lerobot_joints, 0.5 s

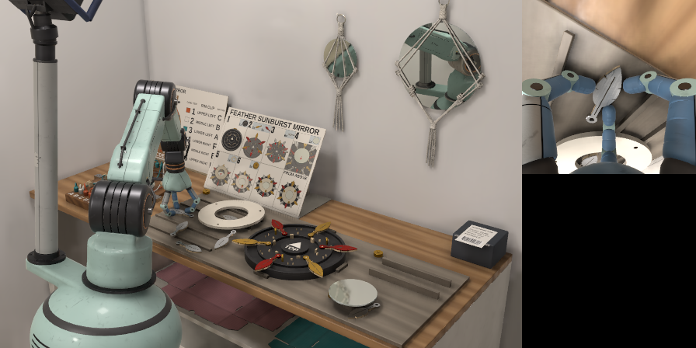R joints -36 54 72 -7 47 42, 476 366 13, 1 0 -100, 100 -2 1, 38, tips 0 -27 133, 24 14 133, -23 13 133. Torso joints 259. Base. Camera -856 -1093 950, 71 59 -38, 63 -77 -2
{"j1.pos": -35.9, "j2.pos": 53.7, "j3.pos": 72.4, "j4.pos": -7.5, "j5.pos": 46.9, "j6.pos": 41.6, "grip.pos": 27, "thumb_x.pos": 0.0, "thumb_y.pos": -26.6, "thumb_z.pos": 132.8, "index_x.pos": 23.6, "index_y.pos": 13.6, "index_z.pos": 133.1, "middle_x.pos": -23.4, "middle_y.pos": 13.5, "middle_z.pos": 133.1, "t1.pos": 259.4, "forward.pos": 0.0, "left.pos": 0.0, "turn_left.pos": 0.0}

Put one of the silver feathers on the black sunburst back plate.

{"j1.pos": -35.9, "j2.pos": 53.7, "j3.pos": 72.4, "j4.pos": -7.5, "j5.pos": 46.9, "j6.pos": 41.6, "grip.pos": 11, "thumb_x.pos": 0.0, "thumb_y.pos": -21.8, "thumb_z.pos": 130.6, "index_x.pos": 15.4, "index_y.pos": 9.0, "index_z.pos": 129.5, "middle_x.pos": -15.3, "middle_y.pos": 8.8, "middle_z.pos": 129.7, "t1.pos": 259.4, "forward.pos": 0.0, "left.pos": 0.0, "turn_left.pos": 0.0}
